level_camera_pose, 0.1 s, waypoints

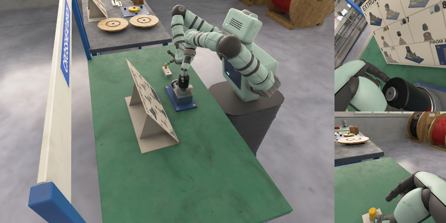R 25 764 1219, -62 71 32, 46 0 89, 16, tips 12 19 104, 13 60 106, 5 36 62. L 99 673 924, 1 100 0, 24 0 97, 33, tips 13 -8 105, 14 -71 106, 5 -38 53. Base. Camera 849, 1 71 70, 100 -1 0
R506691555438571532546500589016t500500500i500500500m500500500 L525668481501600500524500597033t500500500i500500500m500500500 B500500500

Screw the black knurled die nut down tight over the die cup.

R506691555438571532546500589017t499500500 L525668481501600500584499555019t500476496i502527495
